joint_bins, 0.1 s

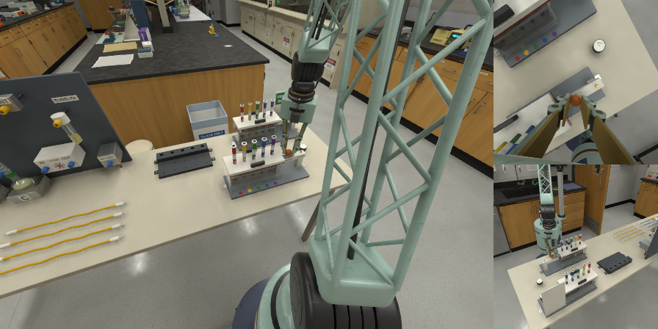R joints 33 22 127 0 31 -163, 504 -307 143, 0 0 -100, -76 -65 0, 26. Torso joints 11. Base. Camera 50 170 682, 61 -35 -71, -50 -87 0

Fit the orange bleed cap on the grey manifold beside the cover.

128 129 128 128 127 128 0 128 128 128 128
